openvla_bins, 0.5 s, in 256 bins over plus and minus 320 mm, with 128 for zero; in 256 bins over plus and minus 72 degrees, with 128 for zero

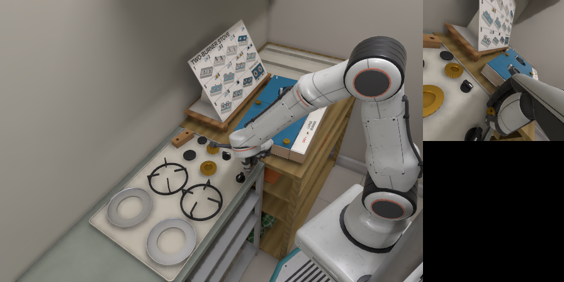R 148 88 1186, 9 70 71, 34 -69 64, 16, tips 21 48 177, 34 85 178, 8 84 178, -14 59 82, -31 59 74. Base. Camera 942, -8 -70 -71

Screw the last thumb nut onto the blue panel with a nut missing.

130 101 117 128 125 125 3 128 128 128 128 128 128 128 128 128 128 129 127 128 128 127 128 128 128
